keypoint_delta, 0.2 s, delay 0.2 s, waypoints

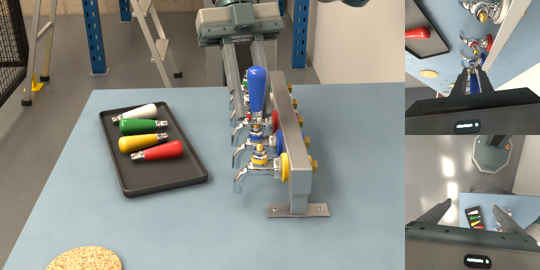R -164 111 1110, 0 100 0, 99 0 -11, 128. L 67 355 715, 13 76 -63, 98 0 20, 30. Camera 471, -2 48 87, 100 4 0

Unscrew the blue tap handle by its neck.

R500500500500499500500500500 L585500471333500505369500603
